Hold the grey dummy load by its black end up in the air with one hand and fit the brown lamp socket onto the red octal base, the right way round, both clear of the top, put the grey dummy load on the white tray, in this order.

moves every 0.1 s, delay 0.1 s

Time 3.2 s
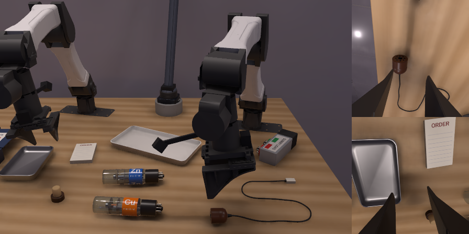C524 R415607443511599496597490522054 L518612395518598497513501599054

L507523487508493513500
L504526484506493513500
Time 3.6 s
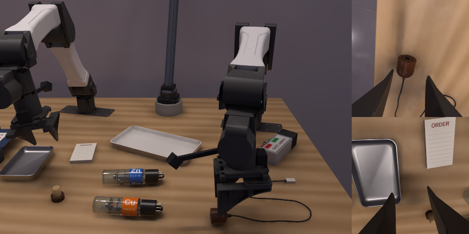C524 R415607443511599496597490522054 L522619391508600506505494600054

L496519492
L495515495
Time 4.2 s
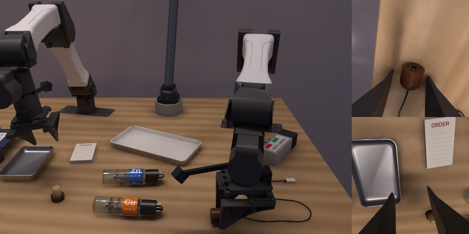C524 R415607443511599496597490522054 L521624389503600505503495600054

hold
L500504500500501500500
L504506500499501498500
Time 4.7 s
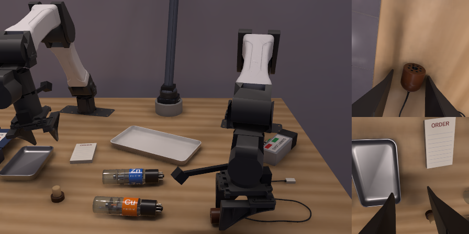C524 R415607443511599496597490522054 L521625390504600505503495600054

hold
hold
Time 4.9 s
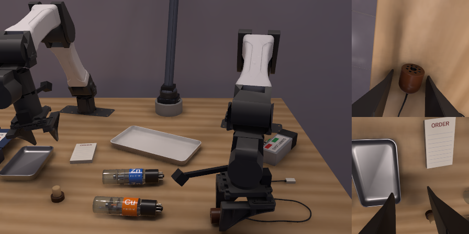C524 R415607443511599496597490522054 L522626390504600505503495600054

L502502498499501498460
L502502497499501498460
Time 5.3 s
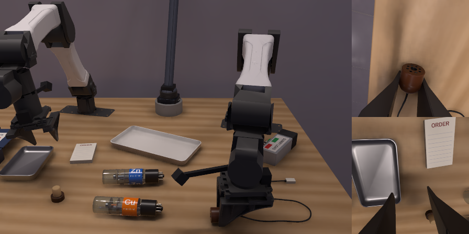C524 R415607443511599496597490522054 L522626390504600505504495600031

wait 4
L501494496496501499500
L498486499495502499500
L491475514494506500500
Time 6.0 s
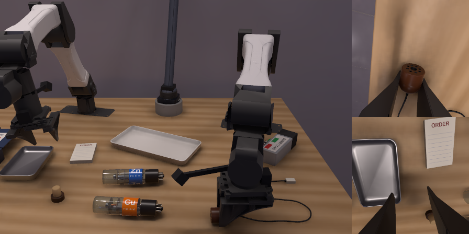C524 R415607443511599496597490522054 L522626390504600505504495600031

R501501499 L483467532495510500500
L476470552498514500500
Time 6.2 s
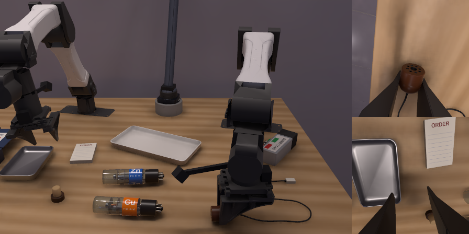C524 R415606443511599496597490522054 L521622392505600502506498600031

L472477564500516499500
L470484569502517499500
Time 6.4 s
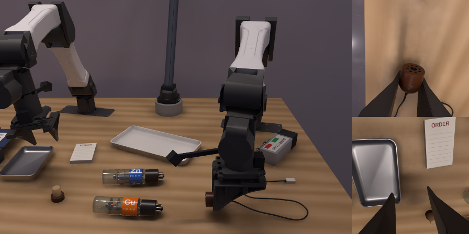C524 R415606443511599496597490522054 L517617400504600501513499599032

L466488569502518499500
L456491564503519500500
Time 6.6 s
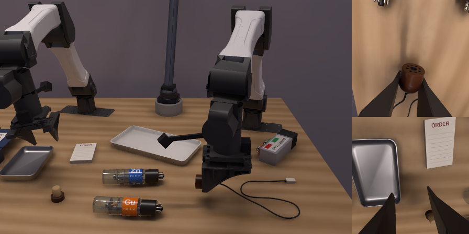C524 R415607443511599496597490522054 L513615412505600503521496598031

L445493559504519500500
L438497551503520501500
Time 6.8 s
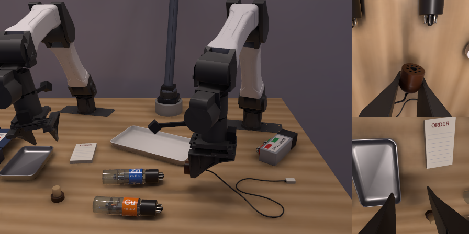C524 R415607443511599496597490522054 L506614422506600503531495595031

L434501547503520500500
L433507541503519500500
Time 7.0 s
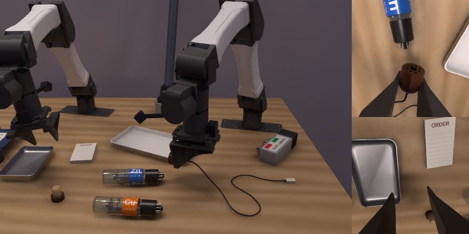C524 R415607443511599496597490522054 L497613430506600504542494590031

L432513536503518499500
L436517532504515499500
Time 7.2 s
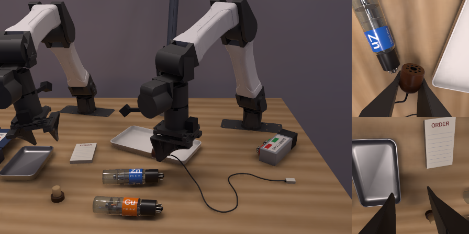C524 R415607443511599496597490522054 L486614436507600503552493585031

L443518528504512498500
L458516523504508498500
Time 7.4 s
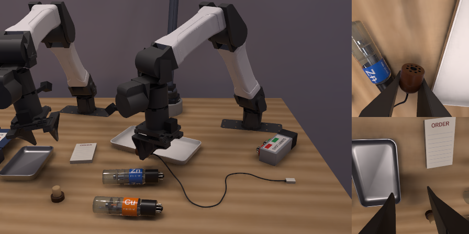C524 R415607443511599496597490522054 L476617440507600504560493580031

L472512517
L486507512503502498500
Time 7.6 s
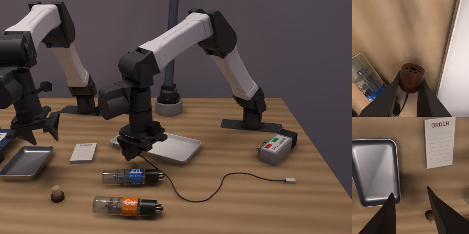C524 R415607443511599496597490522054 L469619444508600504564492577031

hold
hold
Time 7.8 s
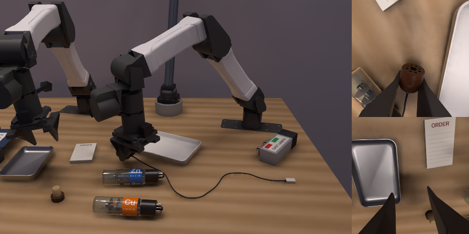C524 R415607443511599496597490522054 L466620445509599505565491576031

hold
L498506501501499500500
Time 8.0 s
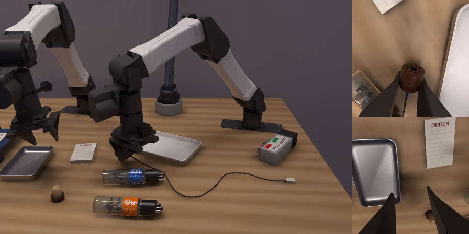C524 R415607443511599496597490522054 L466620445509599505565490575031

L496510499500499501500
L495515499500499502500
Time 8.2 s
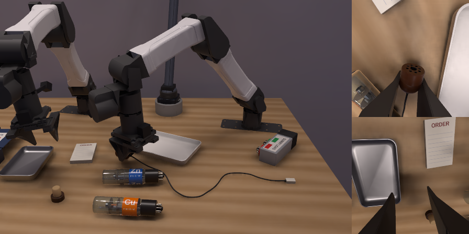C524 R415607443511599496597490522054 L466621446510599505565490575031

L495516498
L495514498
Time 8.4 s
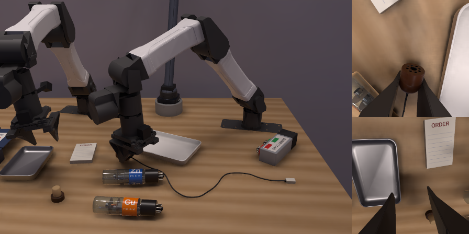C524 R415607443511599496597490522054 L466623446510599506565489575031

L495511498
hold
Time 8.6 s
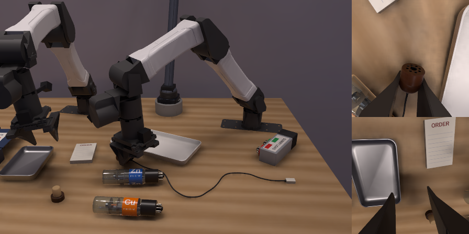C524 R415607443511599496597490522054 L466625445510599505565490576031

hold
L497502499500500502517
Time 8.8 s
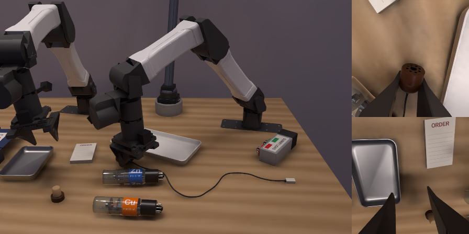C524 R415607443511599496597490522054 L466625446509599506565490576031

R502501498 L497499498499501502500
R502501498499499499500 L494493494497501504500
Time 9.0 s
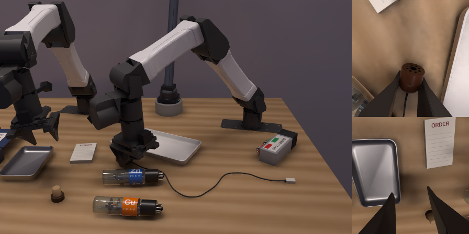C524 R415607443511599496597490522054 L467624447510599508565487575047

R501501498 L492484491495502506500
R498501498499499501500 L500466489493504509500
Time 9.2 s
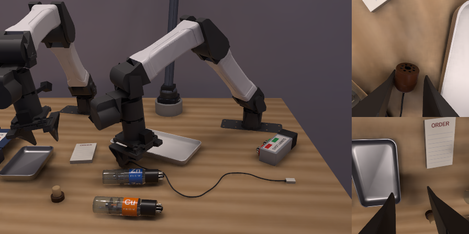C524 R415607443511599496597490522054 L467624446509599508565488575048

R497501498499499502500 L514449489493509509500
R499501498499498503500 L539449487494516505500
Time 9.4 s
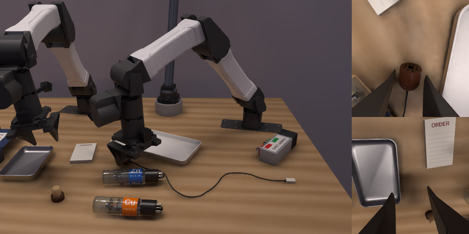C524 R415607443511599496597490522054 L466620445505600504566494575048

R503501498499496503500 L563460486496524500500
R512501497498493502500 L582475490499530496500
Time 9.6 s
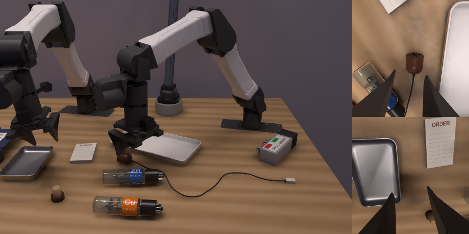C524 R415607443510599496597491523054 L470611442499600500569500572048

R521501496498490502500 L592484496501535495500
R528502495497488502500 L593487504503538495500
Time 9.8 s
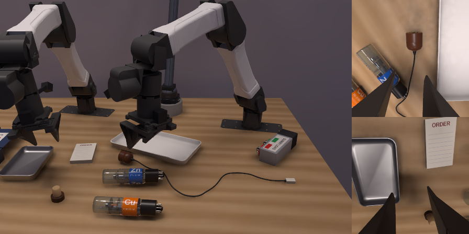C524 R417607443509599496596492525054 L482607440501600499577500564048

R532502494497486502500 L592487509504539496500
R533502495496486501500 L591488513505540497500
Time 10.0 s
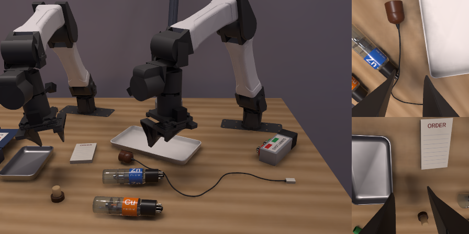C524 R421607442509599496595493531054 L496606439503600500585497553048

R533502495497485501500 L591489516506541498500
R533502497497485501500 L589492517505541499500
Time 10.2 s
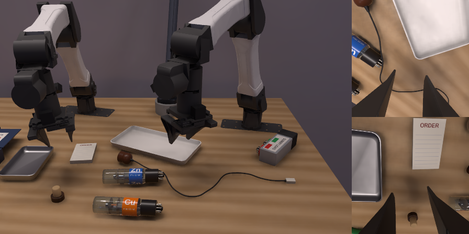C524 R427607442509599495592493538054 L509604440505600502592495539048

R533503499497485502500 L586493517503542501500
R533503500497486502500 L584494519502542502500
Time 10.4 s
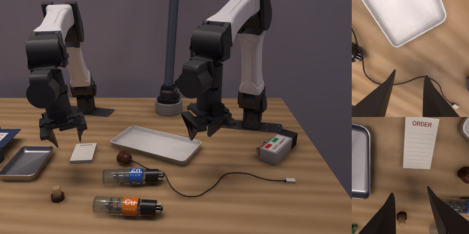C524 R432607442510599495589494545054 L522603443505600504597494524048

R533502500497486502500 L584493521502542502500
R533502501496486502500 L583495525502543502500
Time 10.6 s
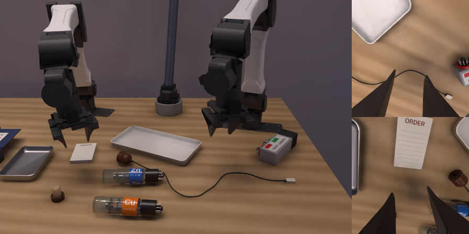C524 R438607442509599495586495551054 L534602445505600504599495509048

R533503502496486502500 L582497529502544502500
R532506503496486502500 L581501536502546502500
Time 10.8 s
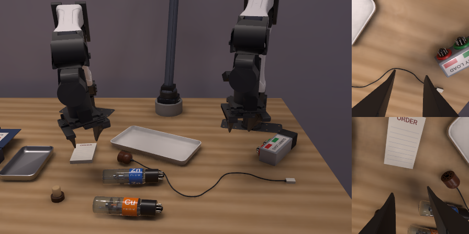C524 R443608443509599494582496557054 L546601449505600504600496493048

R531510505496486502500 L578505541502547502500
R528512505496487502500 L571508543502547502500
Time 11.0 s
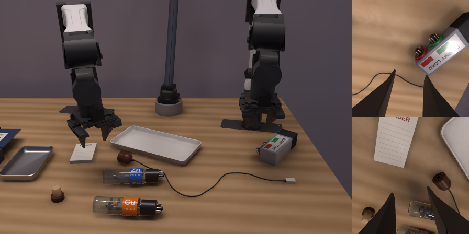C524 R448608444509599494578497563054 L558601454504600503597497477048

R525513504496488502500 L561510541502545502500
R519510501495490502500 L546508532502540502500
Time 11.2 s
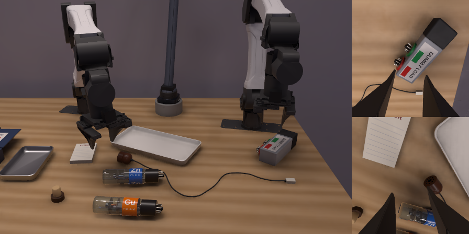C524 R453611446508599494574498568054 L569602461504600503592497461048

R514507498 L532506522502533501500
R508504497 L519503512
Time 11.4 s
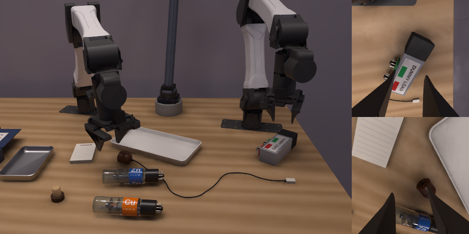C524 R456612447508599494570499571054 L576604467504600503584498446048

hold
hold
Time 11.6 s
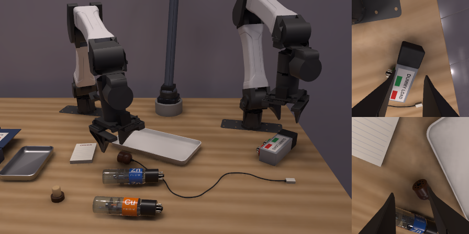C524 R457613447508599493569500572054 L578604468504600503578499437048

R499499496
R499499497499498501500 L501501501501503500527
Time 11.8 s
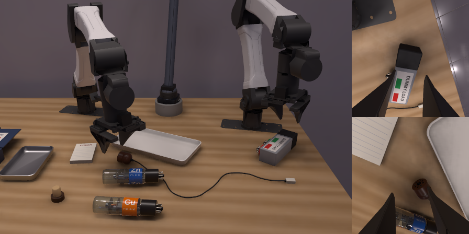C524 R458613447508599492569500573054 L579604468504600503575499434048

R501500499501495503500 L498507501501502502500
R503502501503492506500 L496513500501502503500
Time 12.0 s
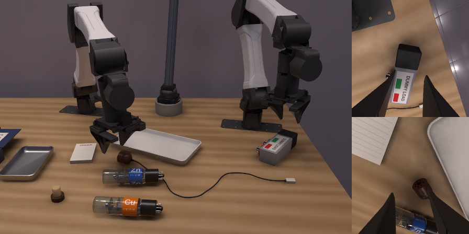C524 R458613446508599492569501573054 L579604468504600503575499433064

R506504502506487509500 L495520500501502504500
R507505503508483512500 L495525498
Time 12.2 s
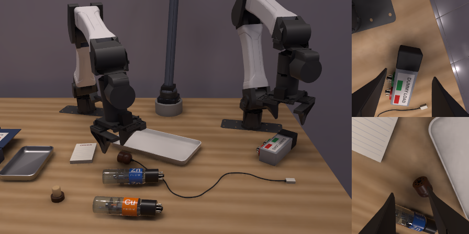C524 R459613445507599492566501575054 L579606469503600505574501433075

R508505503509481514500 L496528497500501503500
R508506504509479515500 L498529496499501503500
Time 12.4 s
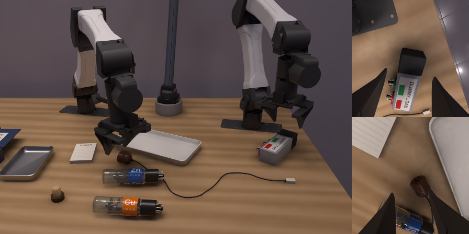C524 R462614445503600495560502580054 L578610470501600507574504433075

R506510505509480515500 L499529496499501502500
R505514506508481514500 L499528496498502502500
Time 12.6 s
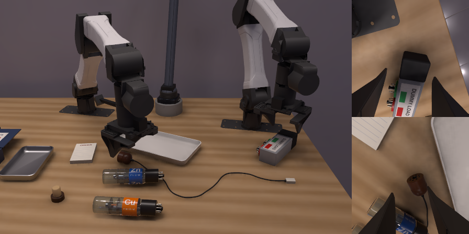C524 R464615444498600498552503585054 L578614471500600509574506433075

R502520504506486511500 L498527495
R500523502503490507500 L499524494
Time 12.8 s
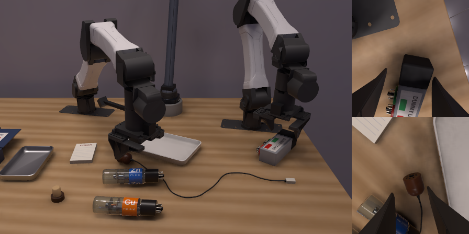C524 R466618445492600502545502589054 L577618471500600510574507433075

R499521499 L499519493
R499516497 L500514493
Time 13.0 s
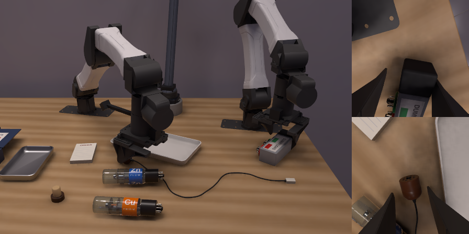C524 R466621446489599504541501591054 L577621472499599510573507432075

R500511495
hold
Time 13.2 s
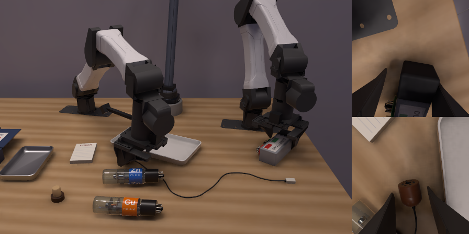C524 R466623446488599504540501592054 L577623471499600509573506432075

hold
hold
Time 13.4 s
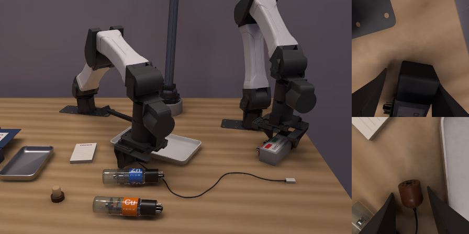C524 R466624446488599504539501592054 L577624470500600508573506432075

R502501501501501500500 L503500495499498498500
R504500505503503500500 L507498493498496496500
